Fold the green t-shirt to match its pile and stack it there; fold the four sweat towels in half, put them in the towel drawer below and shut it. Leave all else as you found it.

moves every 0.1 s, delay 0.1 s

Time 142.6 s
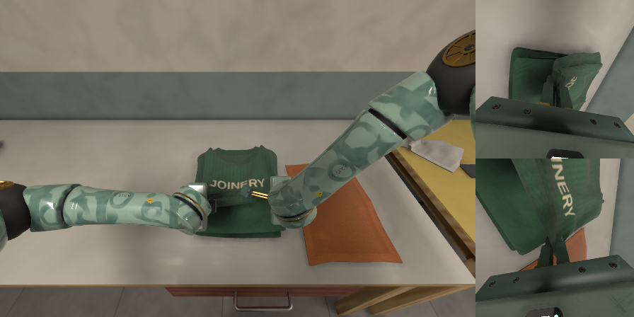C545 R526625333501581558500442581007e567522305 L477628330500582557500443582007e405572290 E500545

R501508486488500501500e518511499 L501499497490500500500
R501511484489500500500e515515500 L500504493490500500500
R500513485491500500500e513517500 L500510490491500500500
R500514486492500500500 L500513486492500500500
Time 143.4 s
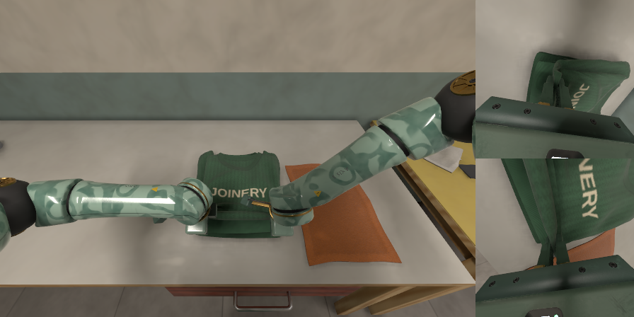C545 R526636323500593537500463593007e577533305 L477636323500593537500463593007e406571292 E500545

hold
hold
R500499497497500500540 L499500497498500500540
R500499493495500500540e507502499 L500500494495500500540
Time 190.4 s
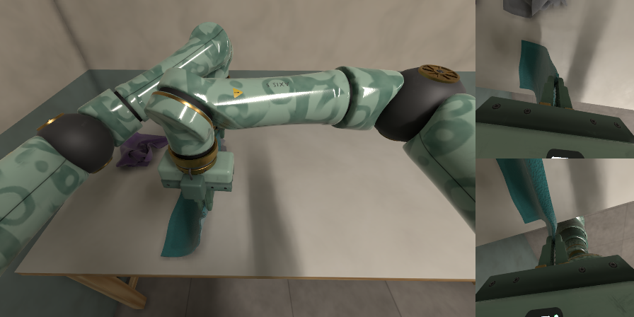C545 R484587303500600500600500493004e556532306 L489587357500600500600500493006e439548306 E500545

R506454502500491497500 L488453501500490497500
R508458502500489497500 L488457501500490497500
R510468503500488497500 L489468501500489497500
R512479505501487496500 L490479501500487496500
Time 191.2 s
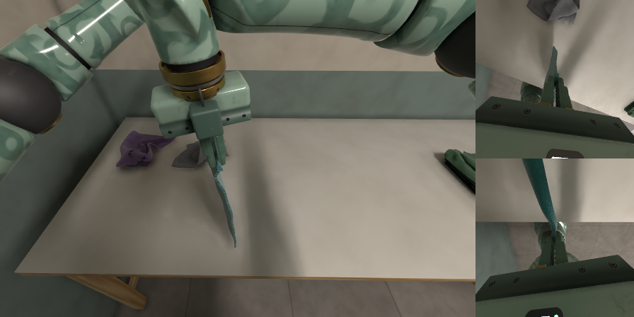C545 R492559307510599504596490527004e559509300 L478559359509600504595490528006e429531305 E500545

R523494511502484495500 L492494499502485495500
R523494513503484495500 L493495499502484495500
R522496515503484495500 L494496499502484496500
R521497515502484495500 L495496498502484496500
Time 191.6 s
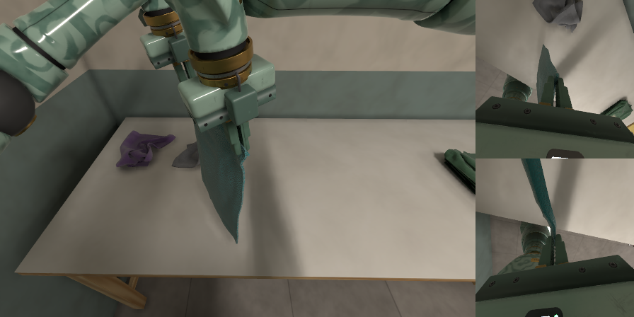C545 R502556312515598511585482549004e566504298 L475556359515598511585482550006e421531304 E500545

R520497516502484495500 L496497499502484496500
R518498517503484496500 L498498499503484496500
R517498518505484497500 L499499500504485497500
R516499520506484497500 L499500500505485497500
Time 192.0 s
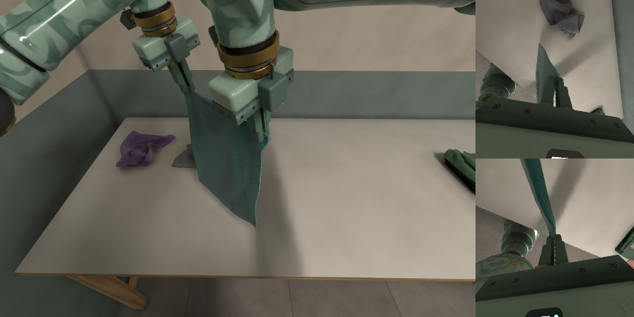C545 R510555318518597517572475565004e572501296 L473555358518597517571475566006e415532302 E500545

R515499521506484497500 L500500500506485498500
R514499522505485497500 L499499501506484498500
R514499524506485497500 L500499501506484498500
R514500525506484498500 L500500500505485498500
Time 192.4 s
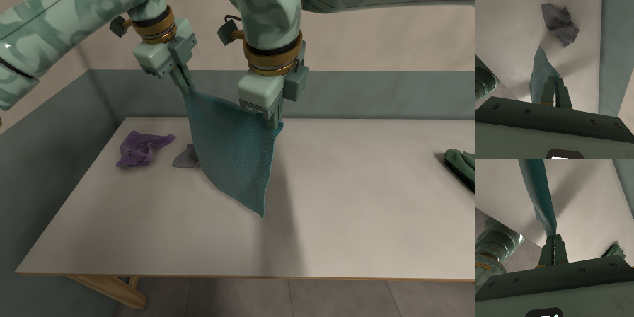C545 R518555329517594530551466579004e578500294 L473555359516594531550466579006e411532301 E500545

R514500526506484498500 L501500500505485498500
R513500527506484498500 L501500500506485498500
R512500529506484498500e516511500 L502500500506485498500
R512501530506484497500 L502500499505484498500
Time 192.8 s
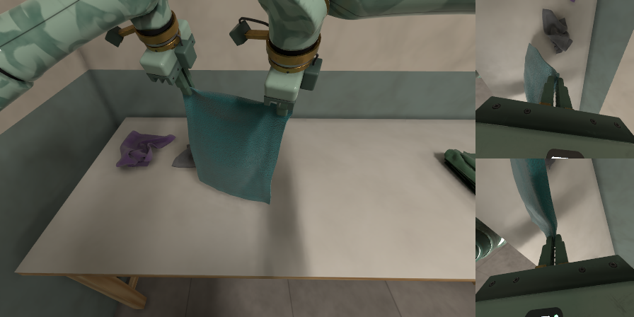C545 R523555340511590541530457585004e585502293 L473555359511590542529457585006e409531300 E500545

R512502531506485497500 L503501499505484498500
R511502529506486498500 L504502500505486498500
R508502522504489499500 L503502500504489498500
R505500515503492499500 L502501499503493499500
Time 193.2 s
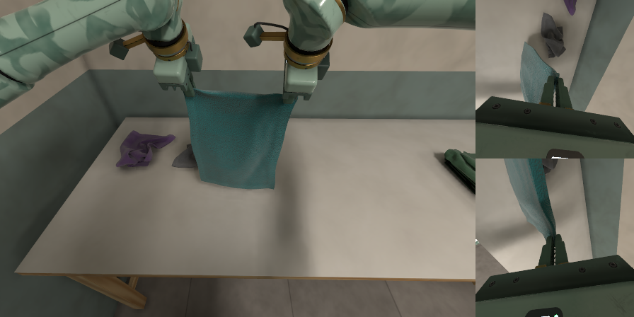C545 R528556354504586550508449586004e591507293 L475556359503586550508449586006e410530300 E500545

R501499507
R500499501 L500499499500499500500
hold
hold
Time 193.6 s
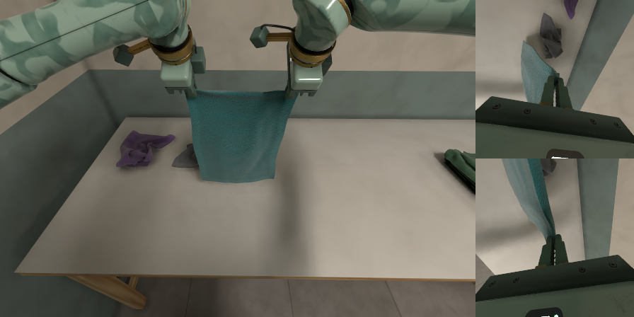C545 R530556358501585553502447585004e592509293 L475556359501585553502447585006e411529300 E500545

hold
B500496500
B500491500
B499486500
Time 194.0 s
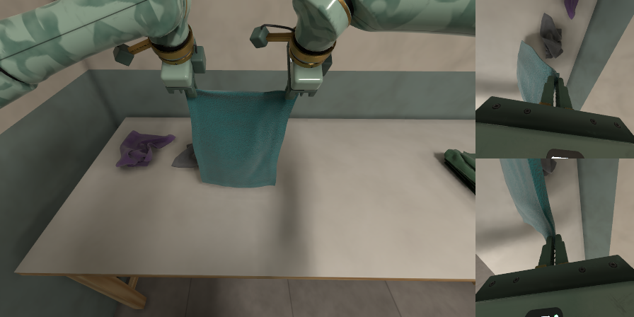C545 R530556358501585553502447585004e592509293 L475556359501585553501447585006e411529300 E500545

B499481500
B499475500
B499470499
B498466499
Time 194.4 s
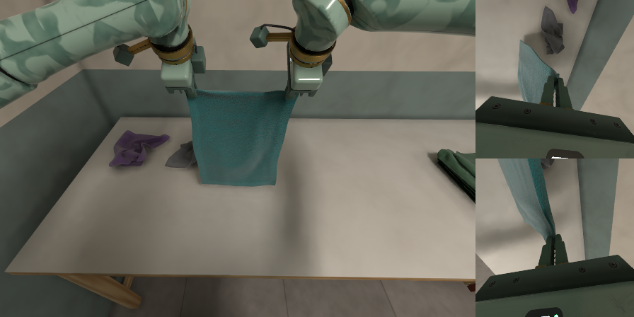C545 R530556358501585553502447585004e594509293 L475556359501585553502447585006e413529300 E500545

B498462500
B498457500
B498454499
B498451499
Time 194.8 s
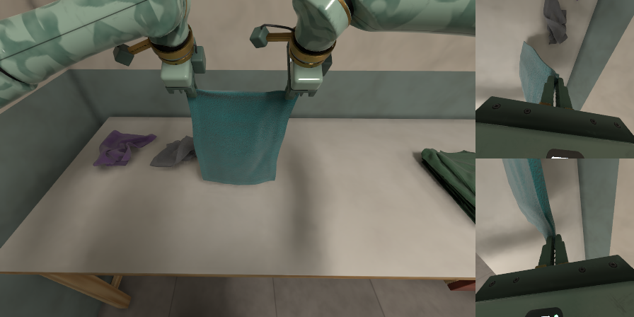C545 R530556358501585553502447585004e592509293 L475556359501585553501447585006e411529300 E500545

B498447499
B498445500
B498443500
B497441499
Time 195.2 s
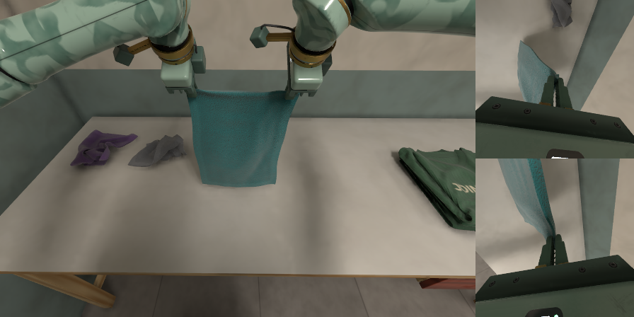C545 R530556358501585553502447585004e592509293 L475556359501585553502447585006e411529300 E500545

B497440499
B497440499
B498440499
B498441499
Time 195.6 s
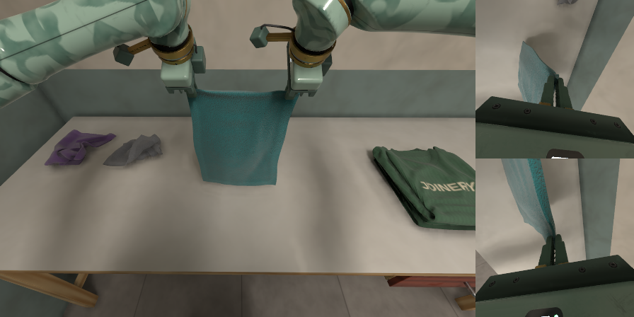C545 R530556358501585553502447585004e595509293 L475556359501585553502447585006e414529300 E500545

B497441500
B497443500
B498445499
B498447499
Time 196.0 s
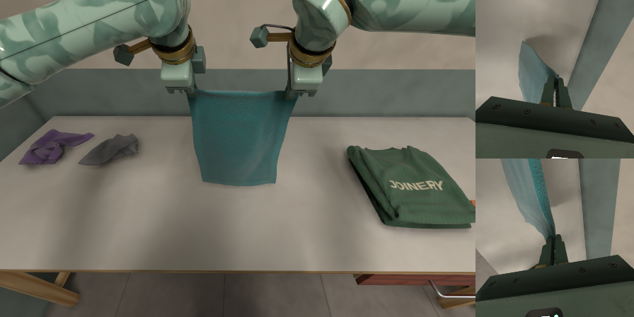C545 R530556358501585553502447585004e592509293 L475556359501585553502447585006e411529300 E500545

B498450499
B498453499
B498457499
B498461500
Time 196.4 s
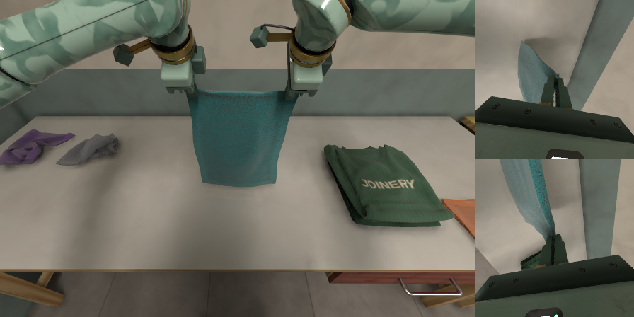C545 R530556358501585553502447585004e592509293 L475556359501585553502447585006e411529300 E500545

B498465500
B499469500
B499474500
B499480500
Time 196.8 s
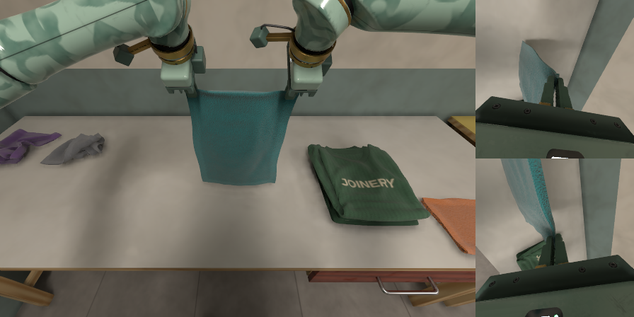C545 R530556358501585553502447585004e592509293 L475556359501585553502447585006e411529300 E500545

B499485500
B500490499
hold
hold
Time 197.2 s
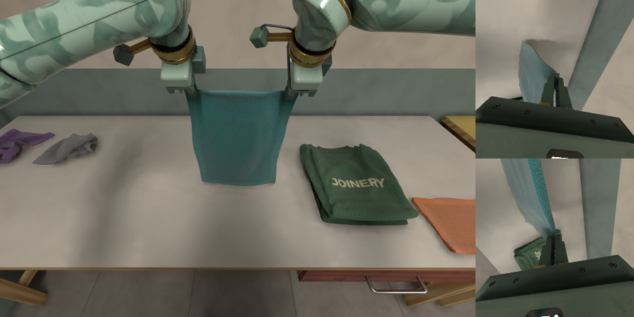C545 R530556358501585553502447585004e592509293 L475556359501585553502447585006e411529300 E500545

hold
hold
hold
hold
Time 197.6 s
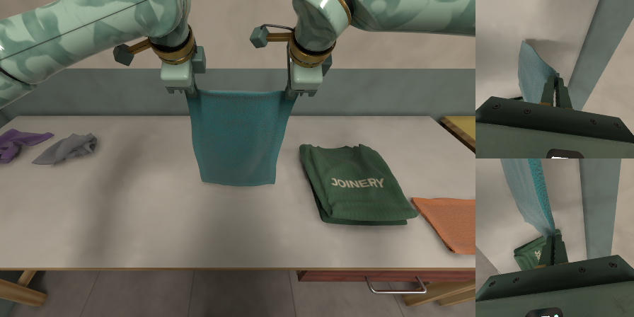C545 R530556358501585553502447585004e592509293 L475556359501585553502447585006e411529300 E500545

hold
hold
R500508498 L500508497
R500517496499499500500 L500517494499499500500
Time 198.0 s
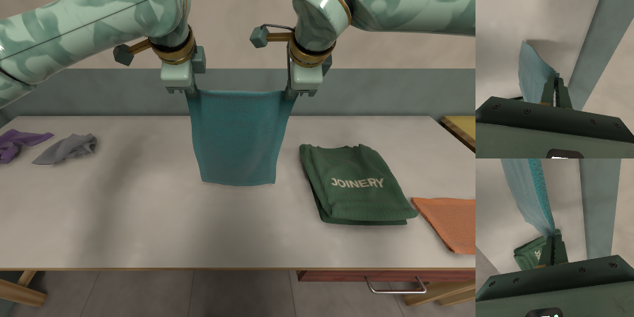C545 R530556358501585553502447585004e592509293 L475556359501585553502447585006e411529300 E500545

R500525492497498500500 L499525490497499500500
R500529487496498500500 L499529485497499500500
R500528480496499500500 L499528478496499500500
R500526474496500500500 L500526473495499500500
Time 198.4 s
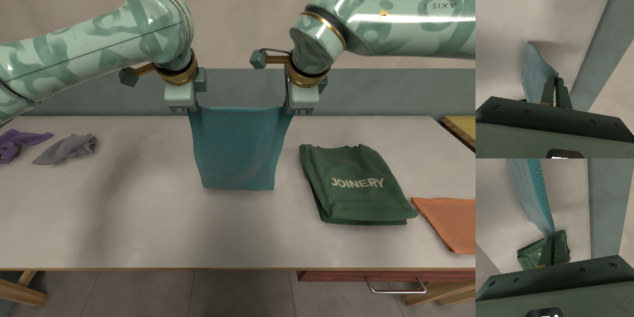C545 R529566355500587550500450587004e594513294 L475566355500587550500450587006e409534300 E500545

R500524471495500499500 L500524471495500500500
R501524470494500499500 L500525471494500500500
R500524470493500500500 L500525471493500500500
R500525471493500500500 L500524472493500501500
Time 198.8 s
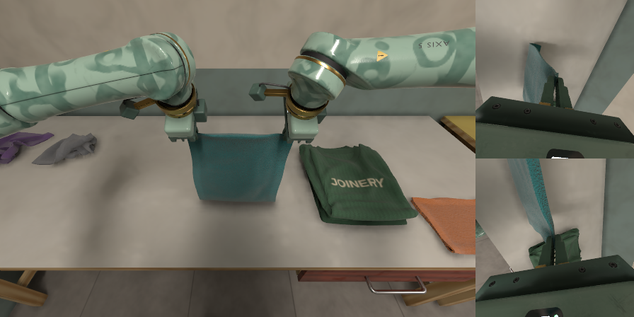C545 R529578343500590544500456590004e596517294 L475578343500590543500457590006e405537298 E500545

R500525472493500500500 L500524472493500500500
R500524472493500500500 L500525471493500500500
R500524471493500500500 L500525471493500500500
R500524471493500500500 L500525472493500500500
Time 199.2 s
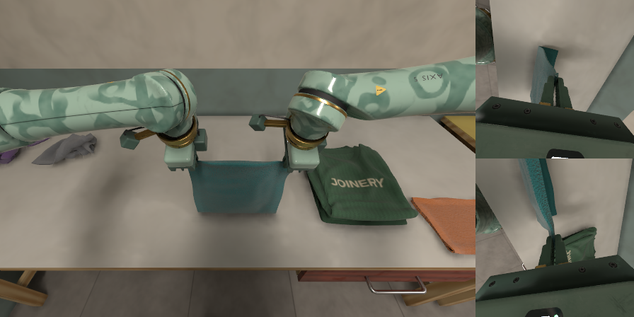C545 R529587332500593536500464593004e598522295 L475587332500594535500465594006e403541297 E500545

R500525471493500500500 L500525472493500500500
R500525472493500500500 L500524472493500500500
R500525472493500500500 L500524472493500500500e499516498
R500524472492500500500 L500525472493500501500
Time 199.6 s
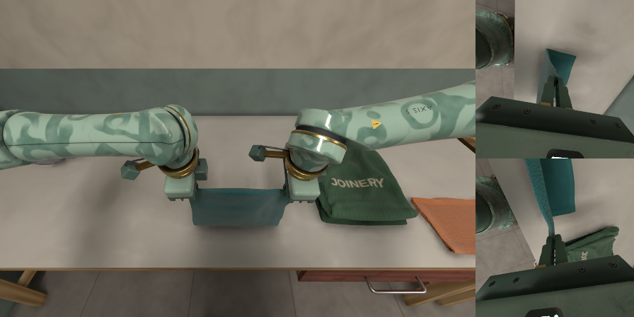C545 R529598320500596526500474596004e598528296 L475599320500597526500474597006e402545297 E500545

R500524472492500500500 L500525472493500501500
R500525472493500500500 L500525472493500500500
R500525472493500500500 L500525472493500500500
R500525472493500500500 L500525472493500500500
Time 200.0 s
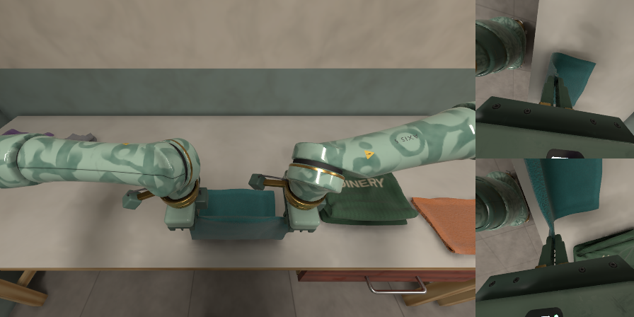C545 R529611306500599515500485599004e598535297 L475611306500599515500485599006e402552296 E500545

R500525472492500500500 L500525473493500500500
R500524473493500500500 L500524473493500500500
R500518479494500500500 L499519478494500500500
R500512485496500500500 L499513485496500500500
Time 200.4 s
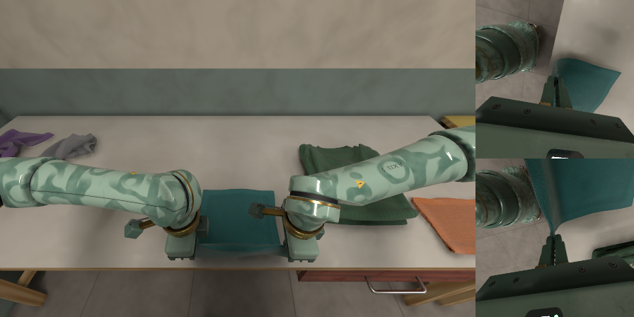C545 R529622294500600504501496600004e597543298 L475622294500600504500496600006e402560294 E500545

R500506492498500500500 L500506493498500500500
hold
L500500500
R500500500499500500500
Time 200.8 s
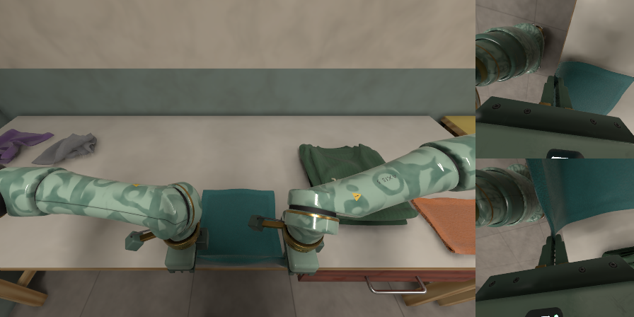C545 R529625290500600501500499600004e597546298 L475626291500600500500500600006e402563293 E500545

hold
hold
hold
R500494508499500500500 L500494508499500500500
R500488517497500500500 L500488517497500500500
